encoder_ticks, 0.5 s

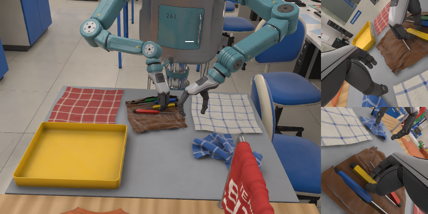R joints 55 28 -80 107 22 -68 56, 452 -32 15, 0 0 -100, 90 44 0, 14, tips 16 31 124, 21 61 125, 4 60 125. L joints 90 33 -105 83 95 -30 -25, 567 93 83, 15 0 -99, -37 93 -6, 61, tips 15 -9 124, 21 -85 125, 4 -85 125. Torso joints 309. Base. Camera 1446 62 685, -82 -8 -56, -13 99 5
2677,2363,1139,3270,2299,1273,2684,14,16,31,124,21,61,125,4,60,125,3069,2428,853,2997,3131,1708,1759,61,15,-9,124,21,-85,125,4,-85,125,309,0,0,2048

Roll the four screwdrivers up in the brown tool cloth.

2686,2366,1147,3288,2312,1255,2682,0,16,44,120,21,54,123,4,55,124,3069,2428,853,2997,3131,1708,1759,61,15,-9,124,21,-85,125,4,-85,125,309,0,0,2048
